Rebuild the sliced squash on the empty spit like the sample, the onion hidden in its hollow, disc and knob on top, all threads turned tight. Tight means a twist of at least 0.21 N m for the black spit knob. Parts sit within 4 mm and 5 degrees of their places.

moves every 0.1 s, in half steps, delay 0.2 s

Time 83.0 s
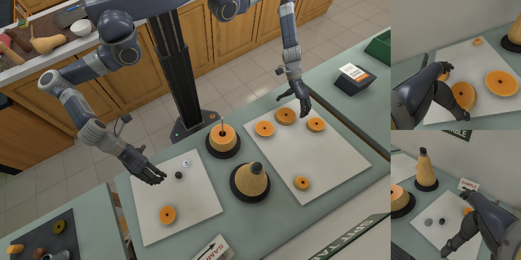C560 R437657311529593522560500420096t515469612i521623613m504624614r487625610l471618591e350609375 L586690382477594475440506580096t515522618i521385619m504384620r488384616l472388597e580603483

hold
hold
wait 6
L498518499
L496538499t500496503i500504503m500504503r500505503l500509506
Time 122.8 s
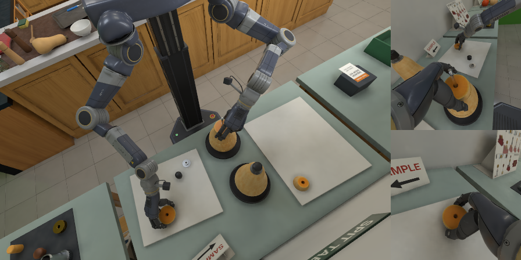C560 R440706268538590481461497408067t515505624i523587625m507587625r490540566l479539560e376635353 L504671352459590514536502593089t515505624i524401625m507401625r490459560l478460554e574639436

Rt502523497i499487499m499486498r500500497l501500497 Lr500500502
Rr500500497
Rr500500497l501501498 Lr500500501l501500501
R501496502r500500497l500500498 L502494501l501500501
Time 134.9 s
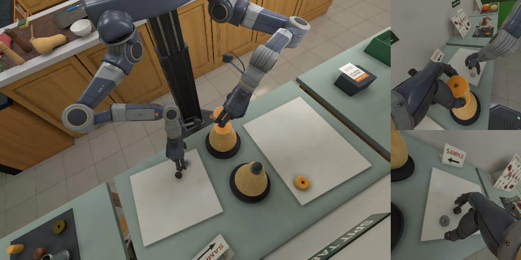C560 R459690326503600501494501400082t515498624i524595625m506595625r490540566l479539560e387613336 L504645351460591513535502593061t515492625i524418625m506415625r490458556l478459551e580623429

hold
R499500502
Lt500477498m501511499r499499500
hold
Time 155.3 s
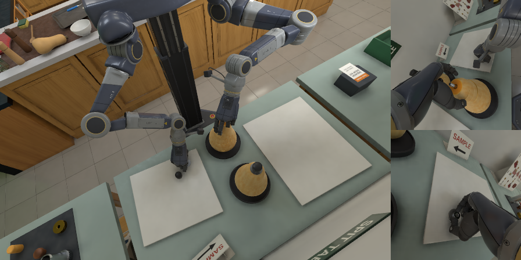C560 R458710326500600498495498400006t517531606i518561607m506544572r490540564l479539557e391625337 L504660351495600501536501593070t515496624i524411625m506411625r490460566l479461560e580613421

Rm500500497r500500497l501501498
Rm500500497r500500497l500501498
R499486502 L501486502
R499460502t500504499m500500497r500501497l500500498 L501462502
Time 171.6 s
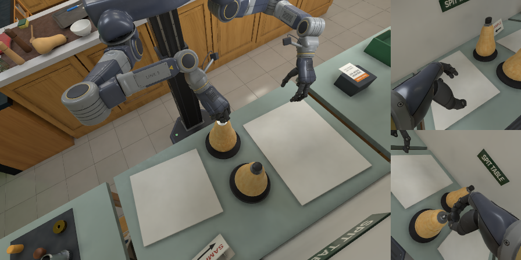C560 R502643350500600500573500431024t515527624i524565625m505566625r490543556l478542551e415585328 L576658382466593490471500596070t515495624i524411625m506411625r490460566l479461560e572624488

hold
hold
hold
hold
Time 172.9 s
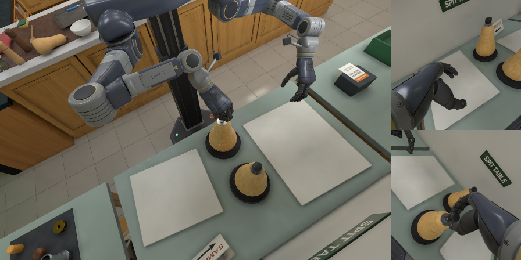C560 R504645351500600500574500432024t515527624i524565625m505566625r490543556l478542551e417585328 L576658382466593490471500596070t515495624i524411625m506411625r490460566l479461560e572624488

R498508501
R498508501
R498510501
R498510501
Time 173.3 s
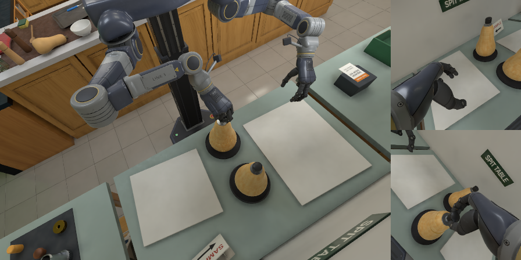C560 R504647351500600500574500432024t515527624i524565625m505566625r490543556l478542551e418587328 L576658382466593490471500596070t515495624i524411625m506411625r490460566l479461560e572624488

R498510501
R496508501
R496506501t501519494
R496504501500502500500
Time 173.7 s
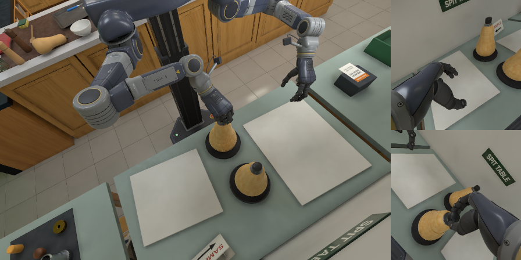C560 R504649351500600500574500432024t516527624i524565625m505566625r490543556l478542551e418588327 L576658382466593490471500596070t515495624i524411625m506411625r490460566l479461560e572624488

hold
hold
R496502501500522500500e525492501
R496502501500546500500t500518495
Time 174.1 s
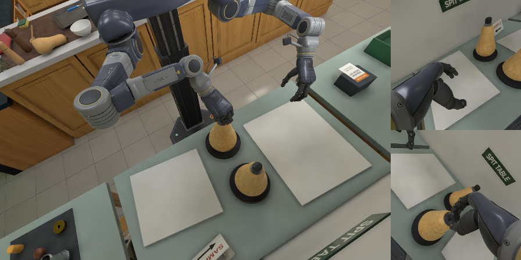C560 R504650352500600500573500432024t515527624i524565625m505566625r490543556l478542551e418589327 L576658382466593489471500596070t515495624i524411625m506411625r490460566l479461560e572624488

R496502501500566500500
R496502501500578500500e592504515
R496502501499574502500t501517495m500491497
R496502501501558502500t501513497i499493498m500493498e562498516
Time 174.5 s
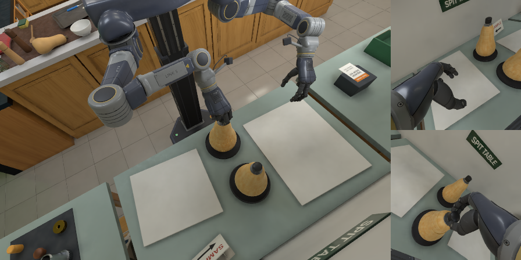C560 R505650351501600500543499410024t514527624i524565625m506566625r490543556l478542551e428589328 L576658382466593490471500596070t515495624i524411625m506411625r490460566l479461560e572624488

R496502501502532501500t501504499i500498499m500498499
R496502501500510500500t500499500i500501500m500501500
Rt500498500i500502500m500502500
Rt500497500i500503500m500503500
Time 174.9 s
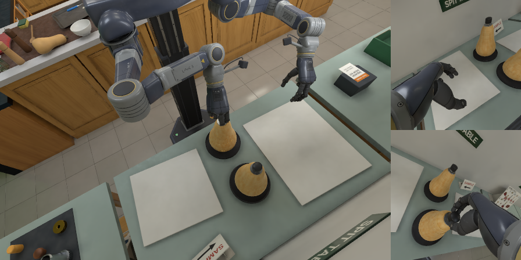C560 R505650351500600500510500400025t514526624i524565625m506567625r490543556l478542551e441588331 L576658382466593490471500596070t515495624i524411625m506411625r490460566l479461560e572624488

Rt500496500i500504500m500504500
Rm500503500
R496498501500496500500t501499500i500504500r500499502l500499501
R496498501500472500500r500499504l501497503e473486494
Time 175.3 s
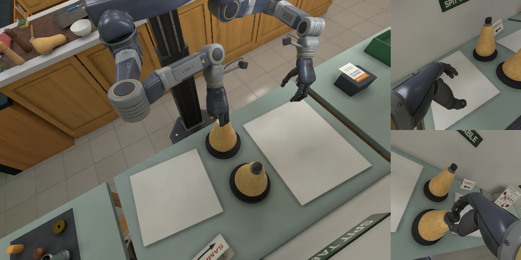C560 R504650351500600500509500400033t514522624i524569625m506571625r490543556l478542551e441588331 L576658382466593490471500596070t515495624i524411625m506411625r490460566l479461560e572624488

R498498501500446500500r500497505l501498505
R495500503500420500500m501500500r500499506e413494483
R496498501501400498500l500500502e385494487
R496498501501396498500r500501503l500500502
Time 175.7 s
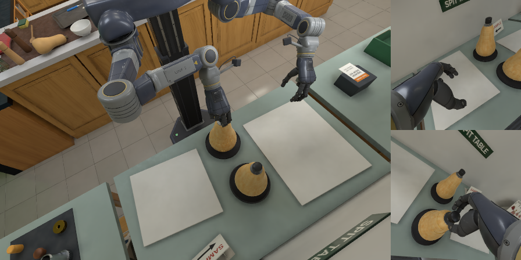C560 R504650352499600500538500407035t515522624i524572625m506572625r490540561l479539555e436587329 L576658382466593489471500596070t515495624i524411625m506411625r490460566l479461560e572624488

R495498503501400498500r500500502e394498504
R496498501501410498500r500500502l500500502e420492510
R498498499501422498500l500500502
R500498500501430498500
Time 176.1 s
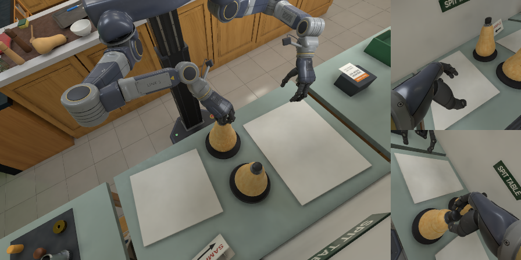C560 R504651352499600500591501459035t515522624i524572625m507572625r490540565l479539558e412586328 L575657382466593490471500596070t515495624i524411625m506411625r490460566l479461560e572624488

R498498499501432498500
R499498498501430498500
R498498499500430500500e508592494
R498498501500420500500e530620496
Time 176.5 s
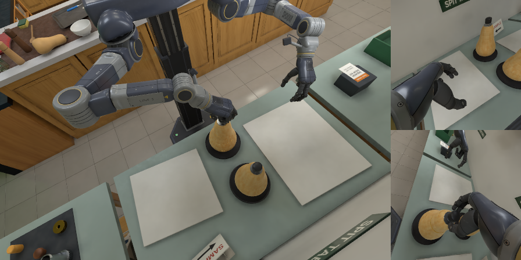C560 R504650351500600499599501512035t515522624i524572625m507572625r490540566l478539559e403589329 L576658382466593489471500596070t515495624i524411625m506411625r490460566l479461560e572624488

R498500501500406500500
R498502499500398500500
R498500499499394502500
R499498502499400502500t500505500i500495500m500495500e598494500
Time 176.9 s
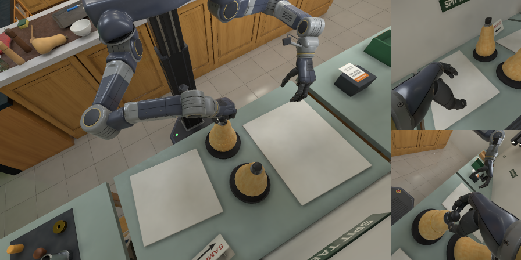C560 R504650351500600500572500569035t515522624i524572625m507572625r490540566l478539559e409609328 L575657382466593490471500596070t515495624i524411625m506411625r490460566l479461560e572624488

R499498502500418500500
R498500501498446499500i500495500m500495500
R496500501498476499500t500499500i500495500m499500500
Rt500501500i499499500m500499500
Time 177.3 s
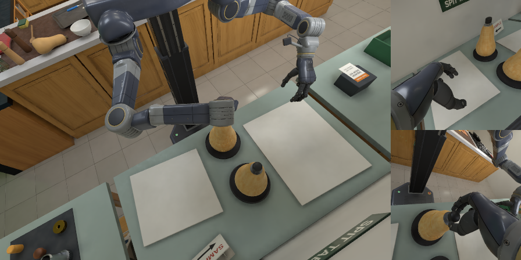C560 R504650351500600501513499599028t515525624i524568625m507568625r490540566l478539559e428610328 L576658382466593490471500596070t515495624i524411625m506411625r490460566l479461560e572624488

Rt501508498i499497499m500497499r500500499l501500499
R498500499498514501500t501514497i499496499m500494498r500500497l501500497e492494498
R498500499499538502500t501512497i499495499m500494498
R496498501500562500500i499494499m500493498r500500497l501500497e441506495
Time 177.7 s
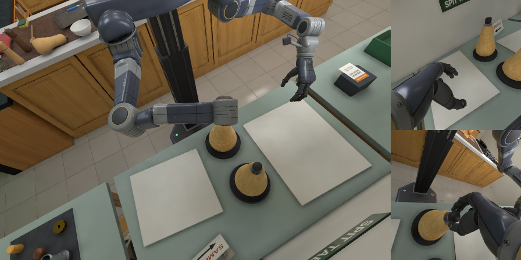C560 R504650351500600500508500600027t515526624i524567625m506567625r490540565l479539559e431609328 L576657382466593489471500596070t515495624i524411625m506411625r490460566l479461560e572624488

R496498501499580498500r500500497l501500498
R498498501499592498500l500500498e418500501
R498498501500596500500t501513497i499493498m499492497r500500497l500500498
R498498501501592498500t501515497i499492498m499492497l500500498
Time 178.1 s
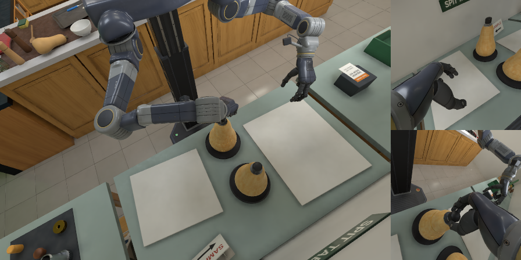C560 R504650351500600499556501583025t515527624i524567626m507567625r490540561l479539555e419610328 L576658382466593489471500596070t515495624i524411625m506411625r490460566l479461560e572624488

R498498499501588498500t502516496m500491497r500501497l500501498e444468504
R498498499501584498500l500501498
R498498501500582500500t501515496r500501498e485466500
R498498501500580500500t501516496l500501499
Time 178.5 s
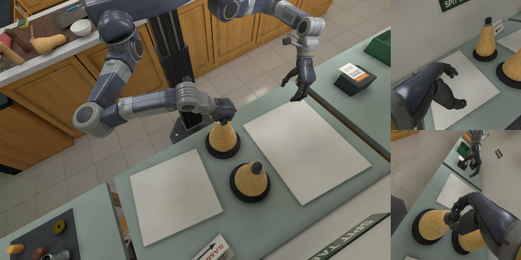C560 R504650351500600500596500528025t515527624i524567626m506567625r490541558l479540553e404606329 L576657382466593489471500596070t515495624i524411625m506411625r490460566l479461560e572624488

R498500501500580500500r499501499
R498498501500582500500l500501499
R498498501500588500500r499501499
R498500501500592500500e593490494
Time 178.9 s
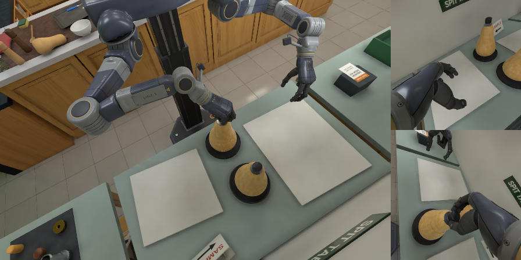C560 R504650352500600500595501469025t515527624i524567626m507567625r490542557l478541551e405599328 L576658382466593490471500596070t515495624i524411625m506411625r490460566l479461560e572624488

R498498499500594500500
R498498499500596500500e614500509
R498500501498588499500e604486516
R498500501498572501500e580456518
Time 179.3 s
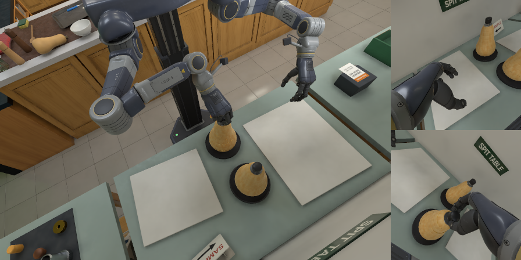C560 R504650351500600501553501415025t515527624i524566626m507567625r490542556l478542551e423598327 L576658382466593490471500596070t515495624i524411625m506411625r490460566l479461560e572624488

R498498501499548502500t501508498i499496499m500495498e550448515
R496498501500522500500t501500500i500501500m500499500e524466511
Rt500498500i500502500m500501500
Rt500497500i500503500m500503500
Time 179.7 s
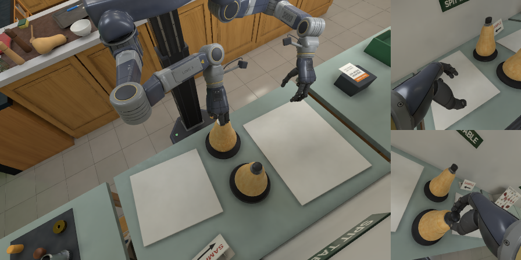C560 R504650352500600499509499400026t514526624i524567626m507567626r490542556l478542551e441591330 L576658382466593490471500596070t515495624i524411625m506411625r490460566l479461560e572624488

R498500501t500497500i500504500m500504500
Rt500497500i500504500r500499502l500499501
Ri500502500r501497503l501498505
Rr500499506l500499504
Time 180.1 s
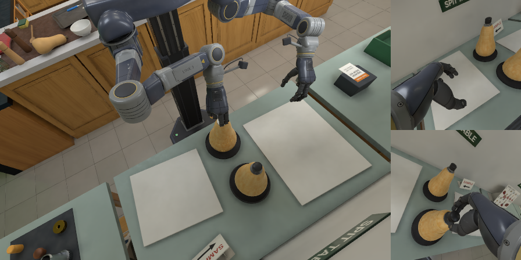C560 R504650351500600499508499400033t514523625i524571626m507571626r490542556l478542551e442589331 L575657382466593490471500596070t515495624i524411625m506411625r490460566l479461560e572624488

R496500501500496500500r500500504l501498504
R496498501500476500500r500500503l501499504e478488496
R496498501500452500500r500500502l501499504
R496498501500428500500r500500502e422492483
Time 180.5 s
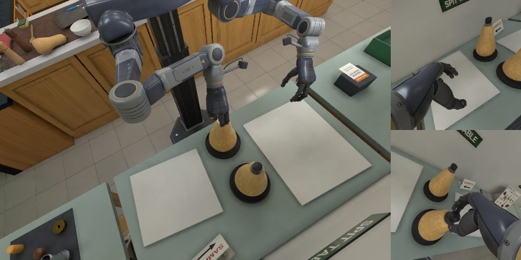C560 R504651352500600500512500401036t514521625i524572626m507572626r490540562l478539556e441590331 L576658382466593489471500596070t515495624i524411625m506411625r490460566l479461560e572624488

R496500501502412501500r500500502e398494484
R496500501500406500500r500500502
R496498501501406498500r500500502e392504499
R498498501501412498500e410492507
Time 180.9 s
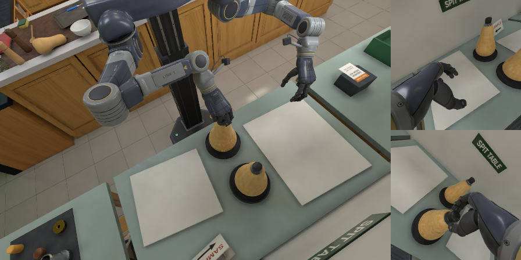C560 R504651351499600500564501423036t514521625i524572626m507572626r490540564l479539559e426587328 L576658382466593489471500596070t515495624i524411625m506411625r490460566l479461560e572624488

R498498501501418498500e433490509
R498498499502424499500
R498498499502430499500
R498498499501432498500
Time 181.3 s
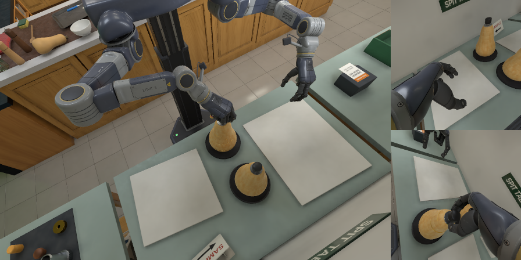C560 R504651352499600499598501478036t514521625i524572626m507572626r490540566l479539559e407586329 L576657382466593489471500596070t515495624i524411625m506411625r490460566l479461560e572624488

R499498498501428498500e495584494
R498498499501420498500e518600495
R498500501500414500500
R498500501500410500500
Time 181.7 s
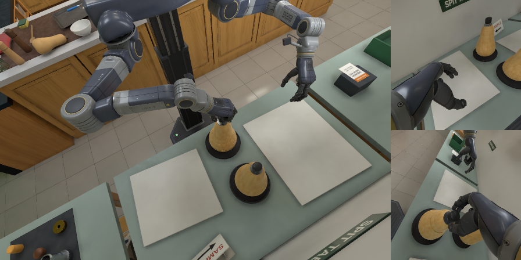C560 R504650351500600500595500531036t514521625i524572626m507572626r490540566l479539559e403596329 L576658382466593489471500596070t515495624i524411625m506411625r490460566l479461560e572624488

R499500502500406500500
R499500502498404499500e588504497
R498500501498410499500t501506500i500494500m499494500
R498498499498426501500
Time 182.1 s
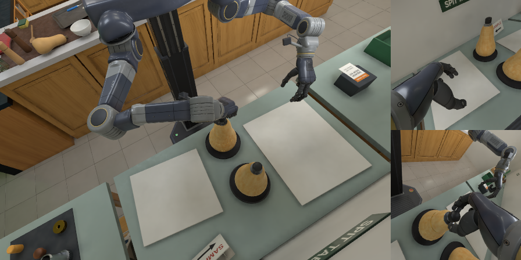C560 R504651351500600501553500585036t514521625i524572626m507572626r490540566l479539559e415608328 L576658382466593490471500596070t515495624i524411625m506411625r490460566l479461560e572624488

R498500499499450502500i499493500m500494500
R498500501500478500500t500500499i499493500m500498499
R496500501t499504499i499497499m500497498
R496500499498500499500t499511498i499495498m500495498r500500498l500501499 L496498501
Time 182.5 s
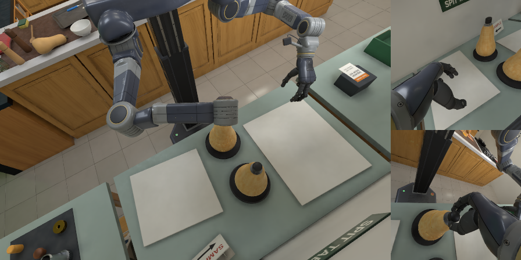C560 R504650351500600501507499600027t516525625i524567626m506567626r490540566l479539559e430607328 L576658382466593489471500596070t515495624i524411625m506411625r490460566l479461560e572624488

R496500499498512499500t500515497i499495498m500494498r500500497l501500497e490492497
R496498499500534500500t501513497i499494498m500493498r500500497l501500497
R496498499500558500500t501512497r500500497l501500497
R498500501500580500500t502513496i499493498m500492497r500500497l500500497e426504497
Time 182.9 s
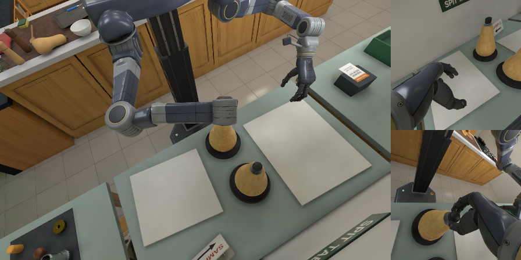C560 R504651351500600500514500599025t515527624i524566626m506567626r490540564l479539557e430607328 L576658382466593490471500596070t515495624i524411625m506411625r490460566l479461560e572624488

R496498501500592500500t502515496i499491498m500491497r500500497
R496498501498596499500t502517496m499490497r500500497l500500498e420486503
R498498501499594498500r500501497l500501498
R498498501501586498500e446458505
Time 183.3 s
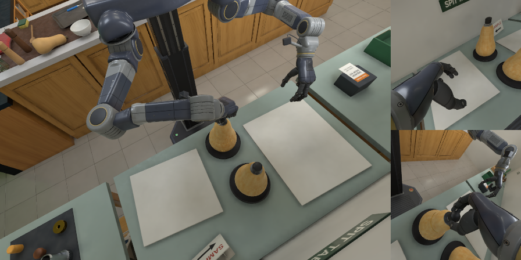C560 R504651351499600500568501573024t515527624i524566626m506567626r490540560l479539554e415607327 L576658382466593489471500596070t515495624i524411625m506411625r490460566l479461560e572624488

R498498501501580498500t502516495r500501498l500501499
R498498501500578500500
R498498501500576500500e501484498
R498500501498576499500r499501499l500501499e518518497 Le501494498
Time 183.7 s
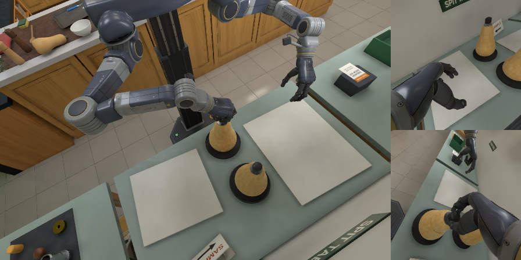C560 R504651351499600500598501517024t515528624i524566626m505567626r490541557l479540552e403599328 L576658382466593489471500596070t515495624i524411625m506411625r490460566l479461560e572624488

R498500501499578498500
R498498501500584500500
R498498501500590500500i498491497r500502499l500501499e584492492
R498498501500594500500
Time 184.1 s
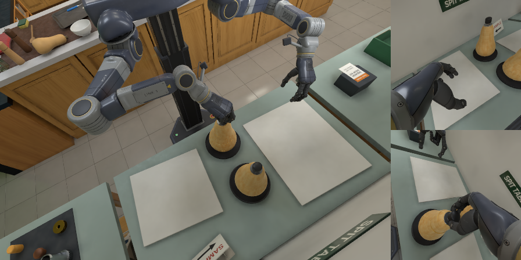C560 R504651352500600500592500460024t515528624i524566626m505567626r490542556l478541551e407598328 L576658382466593489471500596070t515495624i524411625m506411625r490460566l479461560e572623488

R498498501500596500500e613494506
R498498501500592500500t502514497i499492498m500492497e609492514
R498498501499578502500t502516496i499492498e590468519
R498498501499558502500t502512497i499494498m500494498e565448519
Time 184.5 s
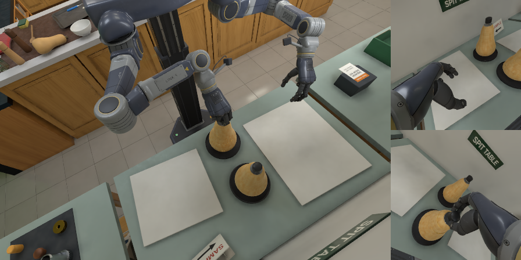C560 R504651351501600500543500410024t515527624i524565625m505566626r490543556l478542550e427597327 L576658382466593490471500596070t515495624i524411625m506411625r490460566l479461560e572624488

R496498501500532500500t500504499i500498499m500498499e533458514
Rt500499500i500501500m500501500e510474507
Rt500498500i500502500m500502500
Rt500497500i499503500m500503500
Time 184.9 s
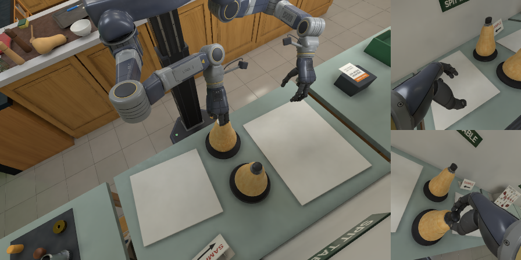C560 R504651351500600500509500400026t515526624i524566625m505567626r490543556l478542550e441589331 L576658382466593490471500596070t515495624i524411625m506411625r490460566l479461560e572623488

R498500501t500496500i499504500m500504500
hold
Rt500499500i500502500r500498504l501498503
Rr500499503l500499503
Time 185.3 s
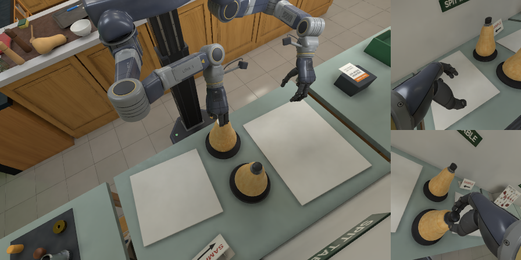C560 R504651351500600500509500400033t515522624i523570625m505571626r490543556l478542550e441588331 L576658382466593490471500596070t515495624i524411625m506411625r490460566l479461560e572623488

R496498501500484500500m501500499r500498507l501498505
R496498501500460500500r500499504l500499503
R496500501500438500500r500500504l501498503e434488484
R496500501500418500500r500500502l501499503
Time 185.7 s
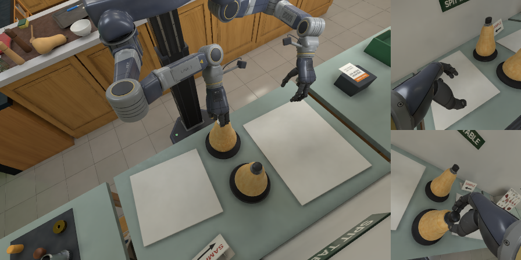C560 R504651351500600500518500402035t515522624i523571625m506572625r490541561l478540555e440588330 L576658382466593489471500596070t515495624i524411625m506411625r490460566l479461560e572624488

R496498501500408500500r500500502e395494490
R496498501501404498500r500500502
R498498501501410498500r500500502l500500501e403504503
R498498501501420498500r500499501e429490508
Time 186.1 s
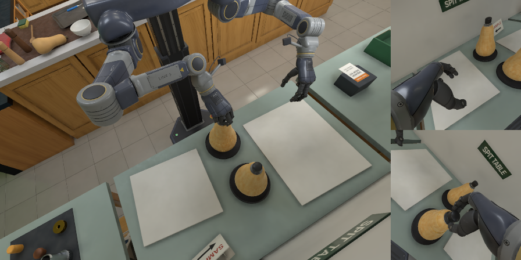C560 R504651351499600500572501431035t515522624i523571625m506572625r490541564l479539558e422586328 L575658382466593489471500596070t515495624i524411625m506411625r490460566l479461560e572624488

R498498501501426498500r500499501l500501501
R498498499501428498500
R498498499502430499500
R498498499502430499500
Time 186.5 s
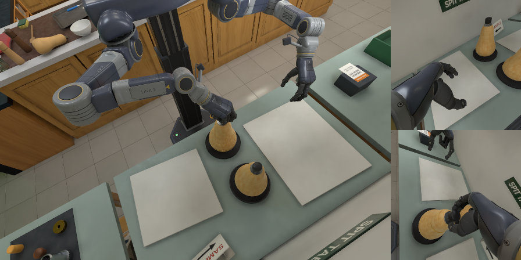C560 R504651352499600499599501485035t515522624i523571625m506572625r490540566l479539559e406585329 L576658382466593489471500596070t515495624i524411625m506411625r490460566l479461560e572623488

R498498499500426500500e508600494
R498500499498418499500
R498502501500412500500
R498500501500406500500
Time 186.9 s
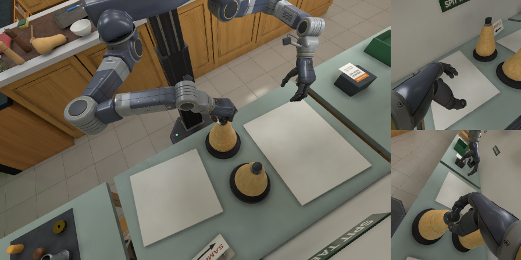C560 R504650351500600500592500539035t515522624i523571625m506572625r490540566l479539559e404598328 L575658382466593490471500596070t515495624i524411625m506411625r490460566l479461560e572623488

R499498502500404500500e583514495
R499498502500406500500t500504500i500496500m500497500
R498498499498418499500t500505500i500495500m500496500e579492502
R498500499498436499500t500505500i500495500m500496500
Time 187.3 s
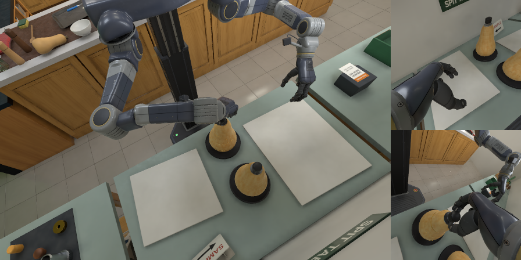C560 R504651351500600500545500589034t515522624i523571625m506572625r490540566l479539559e417608327 L576658382466593490471500596070t515495624i524411625m506411625r490460566l479461560e572624488

R498500501498464501500t500499500i500495500m500496500
Rt500501500i500499500m500501500
Rt500508498i500497499m500499499r500500499
R496500499500504500500t501515496i499494498m500496498r500500497l500500497
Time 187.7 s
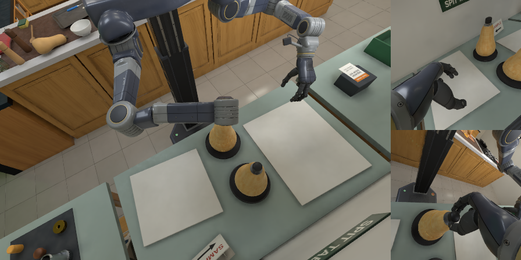C560 R504651351500600500507500600028t515524625i524567626m506567625r490540566l479539559e430607328 L576658382466593490471500596070t515495624i524411625m506411625r490460566l479461560e572623488

R496500499500522500500l501500497e476498497
R498498501500546500500i499493498m500495498r500500497
R498498501500570500500m499494498r500500497l501501498e435504495
R496498501499586498500t502512497i499492498l500500498
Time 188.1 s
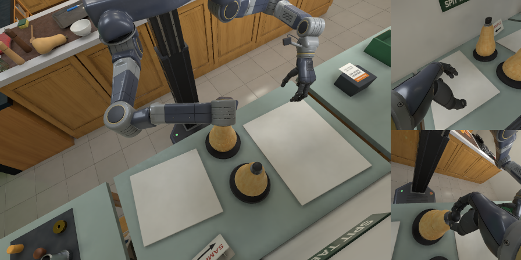C560 R504651351499600500519500598025t514527624i524567626m507568625r490540563l479539557e429607328 L576658382466593490471500596070t515495624i524411625m506411625r490460566l479461560e572623488

R496498501499594498500t502513497r500500497l500500498e416492502
R498498501501596498500t502514497i499491498m500493499r500500497l500500498
R498498501501590498500t502516496m500493498l500501498e442462506
R498498501500582500500r500501497l500501498
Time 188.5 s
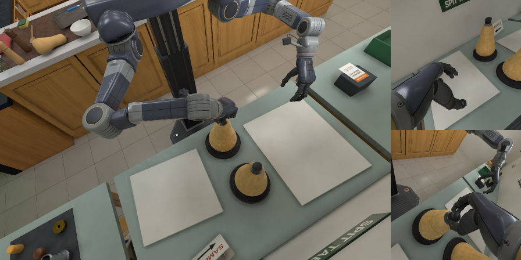C560 R504651351499600500575501566025t515528624i524567625m506568624r490540560l479540554e412606327 L575657382466593489471500596070t515495624i524411625m506411625r490460566l479461560e572624488

R498498501500578500500m500493497l500501498
R498498501501576498500e495458503
R498498501501574498500r499501499l500501499
R498500501500576500500
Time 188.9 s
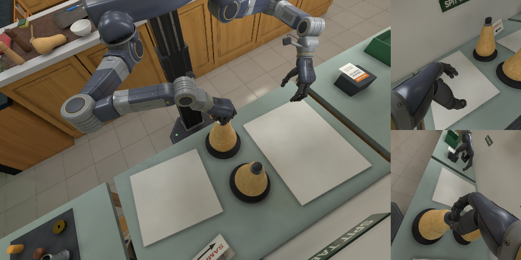C560 R504651351499600500599501510024t515528624i524567626m506567625r490541557l478541552e403596329 L576658382466593490471500596070t515495624i524411625m506411625r490460566l479461560e572624488

R499498502500576500500
R499498502500580500500t503515496i498490497r500502499
R500498500500588500500e587496495
R500498500500596500500e606492500
